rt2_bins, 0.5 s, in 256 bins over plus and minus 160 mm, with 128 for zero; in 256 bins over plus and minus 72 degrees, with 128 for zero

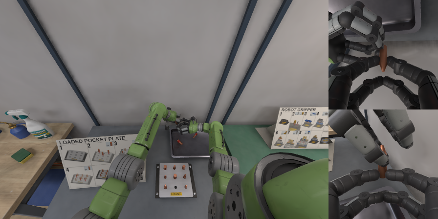R 607 -256 109, 55 79 -29, 82 -57 0, 6, tips 19 -11 130, 18 11 131, -18 6 130, -18 -6 130. L 626 -250 161, 30 -57 -77, 56 75 -34, 6, tips 18 11 147, 18 -12 146, -18 -5 146, -18 6 145. Base. Camera 114 -25 774, 70 -19 -68, -27 -96 0

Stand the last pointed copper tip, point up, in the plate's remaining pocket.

0 128 128 128 128 128 128 255 128 128 128 129 128 128 128 127 128 128 130 127 127 129 129 128 128 128 255 128 128 128 128 128 128 128 128 128 128 128 128 128 128 128
